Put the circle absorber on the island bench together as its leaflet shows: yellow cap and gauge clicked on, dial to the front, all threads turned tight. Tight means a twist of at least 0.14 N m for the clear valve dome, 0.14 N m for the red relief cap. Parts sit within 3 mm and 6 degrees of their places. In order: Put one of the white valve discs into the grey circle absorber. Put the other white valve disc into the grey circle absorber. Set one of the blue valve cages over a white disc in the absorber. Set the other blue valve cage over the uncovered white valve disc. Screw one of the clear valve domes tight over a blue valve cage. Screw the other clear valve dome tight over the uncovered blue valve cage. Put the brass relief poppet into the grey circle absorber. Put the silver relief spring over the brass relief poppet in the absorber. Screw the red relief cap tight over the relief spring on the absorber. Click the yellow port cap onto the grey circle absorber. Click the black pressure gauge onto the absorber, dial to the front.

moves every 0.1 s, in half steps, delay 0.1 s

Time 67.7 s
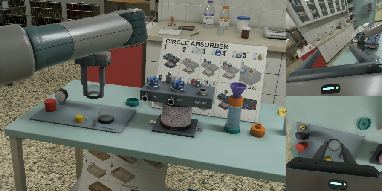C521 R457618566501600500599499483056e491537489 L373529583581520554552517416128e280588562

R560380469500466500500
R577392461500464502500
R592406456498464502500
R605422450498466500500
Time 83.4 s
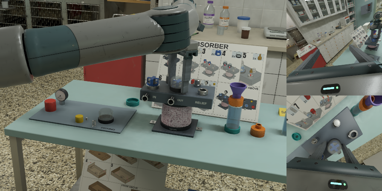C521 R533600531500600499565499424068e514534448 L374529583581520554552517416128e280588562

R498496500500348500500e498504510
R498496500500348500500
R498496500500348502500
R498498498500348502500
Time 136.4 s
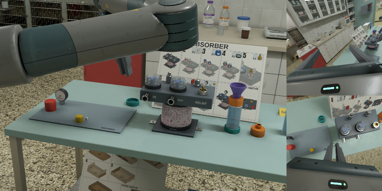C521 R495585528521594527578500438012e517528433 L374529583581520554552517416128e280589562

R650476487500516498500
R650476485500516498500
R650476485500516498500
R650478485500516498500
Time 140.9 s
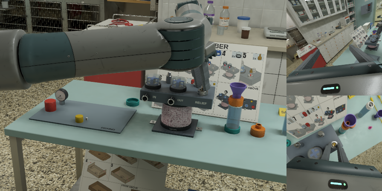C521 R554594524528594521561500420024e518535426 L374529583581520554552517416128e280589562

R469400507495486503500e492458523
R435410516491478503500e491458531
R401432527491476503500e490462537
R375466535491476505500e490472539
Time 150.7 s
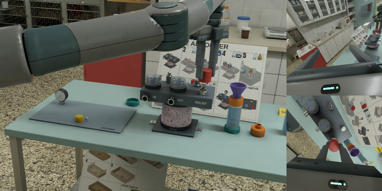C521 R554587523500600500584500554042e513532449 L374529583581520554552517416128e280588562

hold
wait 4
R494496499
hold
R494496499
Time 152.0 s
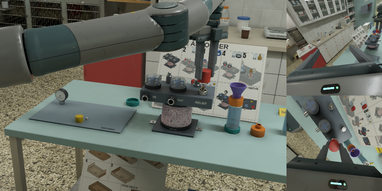C521 R554587524500600500584500554042e513532449 L374529583581520554552517416128e280588562

R498526498
R498530498
R498532498
R496530497
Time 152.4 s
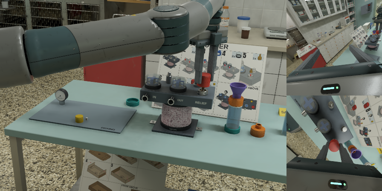C521 R554591523500600500584500554042e514534449 L374529583581520554552517416128e280588562

R496526499
R496516499
hold
hold
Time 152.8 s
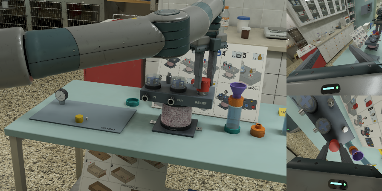C521 R554595523501600500585499553042e514535447 L373529582581520554552517416128e280589562

hold
R498498500
R498488500
R498486500
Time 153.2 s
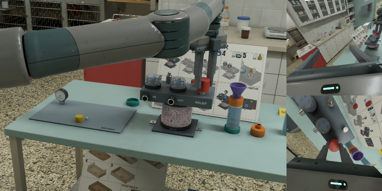C521 R554595523500600500584500553042e514535448 L374529583581520554552517416128e280589562

hold
hold
hold
hold
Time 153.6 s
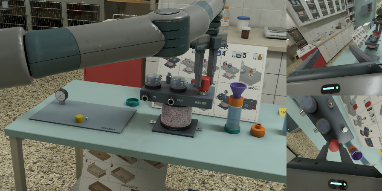C521 R554593524500600500584500554042e514535448 L374529583581520554552517416128e280588562

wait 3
R496496497
hold
hold
R496502499
R496506499
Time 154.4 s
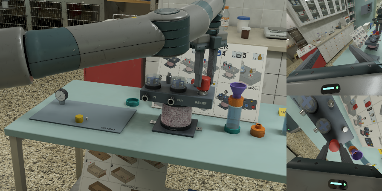C521 R554593523500600500584500554042e514535448 L374529583581520554552517416128e280588562

R496510499
R498510498
R498510498
R498510498
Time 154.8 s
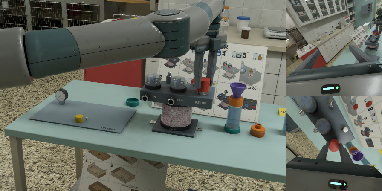C521 R554595523500600500584500554042e514535448 L374529583581520554552517416128e280588562

hold
hold
hold
R498498498
R498488498e495486507
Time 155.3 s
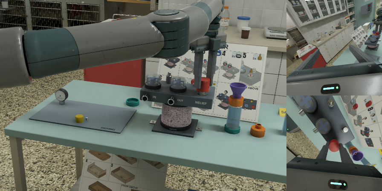C521 R553595524501600500584499554042e514536448 L373529583581520554552517416128e280589562

R498486498e495486507
Re496492510
hold
hold
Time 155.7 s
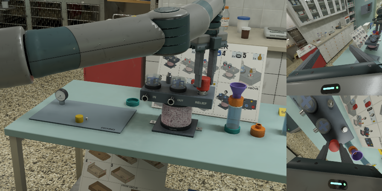C521 R554593523500600500584500554042e514534448 L374529583581520554552517416128e280588562

hold
hold
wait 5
R496502497
R496508497
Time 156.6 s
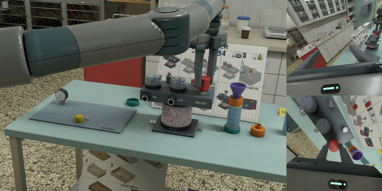C521 R554593523500600500584500554042e514534448 L374529583581520554552517416128e280588562

R496514497
R498514500
R498510500
hold
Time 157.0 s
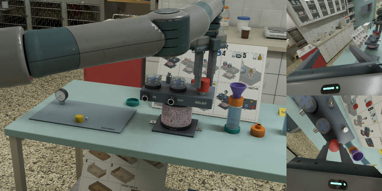C521 R553595523501600500584500554042e514535448 L373529582581520554552517416128e280588562

hold
hold
R498498500
R500490500
R500488500
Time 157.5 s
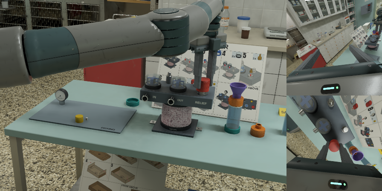C521 R554595524500600500584500554042e514535448 L374529583581520554552517416128e280589562

hold
hold
hold
hold
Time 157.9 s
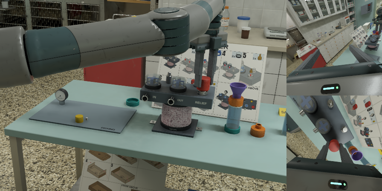C521 R554593524500600500584500554042e514534448 L374529583581520554552517416128e280588562

hold
R498502500
R496508499
R496512497
R496514497
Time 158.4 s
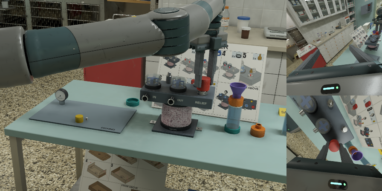C521 R554594524500600500584500554042e514535448 L374529583581520554552517416128e280588562

hold
hold
hold
R498506498
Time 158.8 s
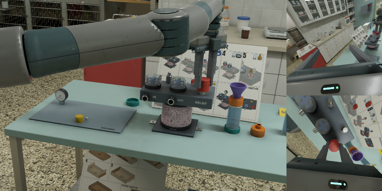C521 R554595524501600500584500554042e514535449 L373529582581520554552517416128e280589562

R498504498500494500500
R498504498500462500500
R498504498502424500500
R499504496502390500500
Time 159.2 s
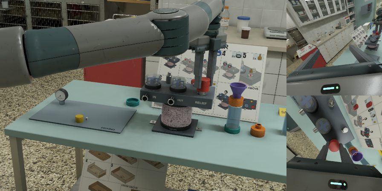C521 R554595524500600499582500558042e514535449 L374529583581520554552517416128e280589562

R499504496502372500500
R498502498500364500500
R498496498500362500500
R496494497500366500500
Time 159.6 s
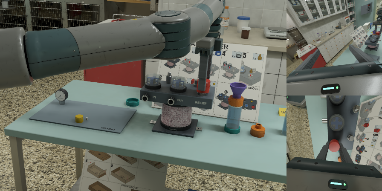C521 R554596524500600500522499598042e514536447 L374529583581520554552517416128e280588562

R496496497500370500500
R498498498500384500500e496494512
R498498498500400500500
R498496498500432500500
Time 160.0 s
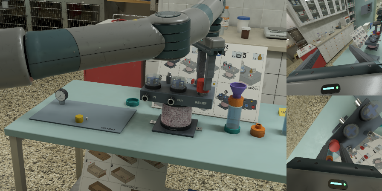C521 R554596523500600500455499589042e514536448 L374529583581520554552517416128e280588562

hold
hold
hold
hold
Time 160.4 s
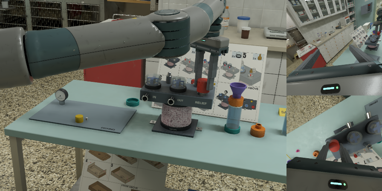C521 R554595523500600500436499577042e514535448 L374529583581520554552517416128e280588562

hold
R496500497
R496502497
R496504497
R496502497498498498500
hold
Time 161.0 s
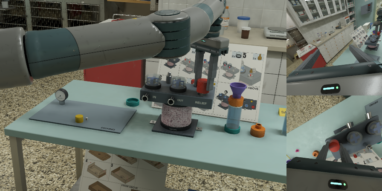C521 R554596524500600500436499577042e514536447 L374529583581520554552517416128e280588562

hold
hold
R496500497500546500500
R496500497500590500500
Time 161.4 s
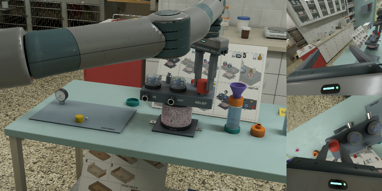C521 R554596524500600501436499577042e514536447 L374529583581520554552517416128e280588562

R498500498498626500500
R496500497498640500500
R496500497498646500500
R496500497498646500500
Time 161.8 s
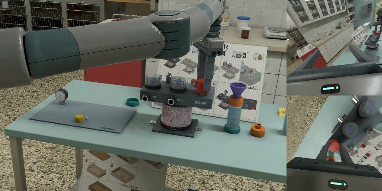C521 R554596524500600501496499600042e514536448 L374529583581520554552517416128e280588562

R496500497500646500500
R496500497500646500500
R496498497500646500500
R496498497500648500500e498496514
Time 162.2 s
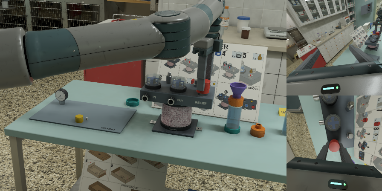C521 R554596524500600500569499573042e514536447 L374529583581520554552517416128e280588562

R496498497500648500500
R496498497500648500500
R498498498500646500500
R498498498500646500500
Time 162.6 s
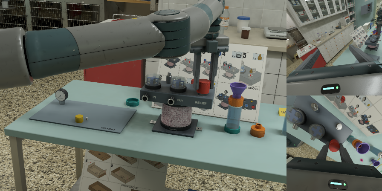C521 R554596523501600500600499500042e514535448 L374529583581520554552517416128e280588562

R498498498500646500500
R498498498500646500500
R498498498500648500500e496494512
R498498498500648500500
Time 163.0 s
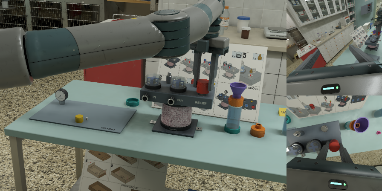C521 R554596523500600500570500428042e514535448 L374529583581520554552517416128e280588562

R498498498500648500500
R498498498500646500500
R498498498500646500500
R498498498500646500500
